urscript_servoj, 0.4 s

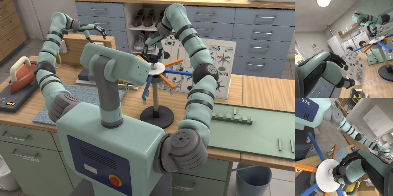R joints 105 16 -42 51 156 -126 -11, 453 90 1236, 0 0 -100, -56 83 0, 32, tips 12 14 104, 20 58 105, 5 59 105. L joints 57 75 -13 57 163 -110 -5, 516 428 1215, 4 -54 -84, -64 64 -43, 48, tips 13 -9 104, 18 -70 105, 3 -70 105. Torso joints 281. Base. Camera -454 -434 1879, 65 41 -64, 48 -87 -7
servoj([1.8273, 0.2754, -0.7266, 0.8949, 2.7200, -2.2033, -0.1917]) # right
rq_move(154) # right
set_thumb([0.012, 0.014, 0.104]) # right
set_index([0.020, 0.058, 0.105]) # right
set_middle([0.005, 0.059, 0.105]) # right
servoj([0.9909, 1.3093, -0.2239, 0.9879, 2.8520, -1.9223, -0.0790]) # left
rq_move(104) # left
set_thumb([0.013, -0.009, 0.104]) # left
set_index([0.018, -0.070, 0.105]) # left
set_middle([0.003, -0.070, 0.105]) # left
set_torso([0.281])
set_base([0.000, 0.000, 0.0000])

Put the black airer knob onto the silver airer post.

servoj([1.8038, 0.2748, -0.7333, 0.9356, 2.7072, -2.1837, -0.1775]) # right
rq_move(202) # right
set_thumb([0.012, 0.024, 0.102]) # right
set_index([0.020, 0.055, 0.105]) # right
set_middle([0.005, 0.053, 0.103]) # right
set_middle([0.003, -0.070, 0.106]) # left
